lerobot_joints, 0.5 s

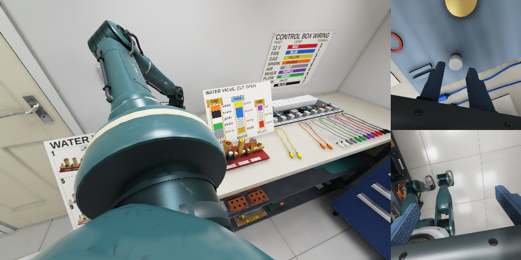R joints -6 124 35 121 -47 93 -136, 308 -280 368, 0 0 -100, 0 -100 0, 110. L joints 26 118 -79 90 -54 46 -80, 163 665 74, 0 -1 -100, 65 76 0, 32. Torso joints 412. Base. Head 71 38. Camera 57 82 532, 26 74 -62, 95 -33 0
{"right_j1.pos": -5.7, "right_j2.pos": 124.2, "right_j3.pos": 34.8, "right_j4.pos": 120.9, "right_j5.pos": -47.1, "right_j6.pos": 92.5, "right_j7.pos": -135.5, "right_grip.pos": 100, "left_j1.pos": 26.1, "left_j2.pos": 117.5, "left_j3.pos": -78.7, "left_j4.pos": 90.0, "left_j5.pos": -53.9, "left_j6.pos": 46.2, "left_j7.pos": -80.0, "left_grip.pos": 29, "t1.pos": 412.2, "forward.pos": 0.0, "left.pos": 0.0, "turn_left.pos": 0.0, "pan.pos": 71.0, "tilt.pos": 38.2}

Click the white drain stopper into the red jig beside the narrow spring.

{"right_j1.pos": -5.6, "right_j2.pos": 124.2, "right_j3.pos": 34.7, "right_j4.pos": 120.9, "right_j5.pos": -47.1, "right_j6.pos": 92.6, "right_j7.pos": -135.5, "right_grip.pos": 100, "left_j1.pos": 25.5, "left_j2.pos": 114.0, "left_j3.pos": -80.5, "left_j4.pos": 88.3, "left_j5.pos": -54.4, "left_j6.pos": 43.1, "left_j7.pos": -79.8, "left_grip.pos": 29, "t1.pos": 412.2, "forward.pos": 0.0, "left.pos": 0.0, "turn_left.pos": 0.0, "pan.pos": 70.9, "tilt.pos": 38.2}
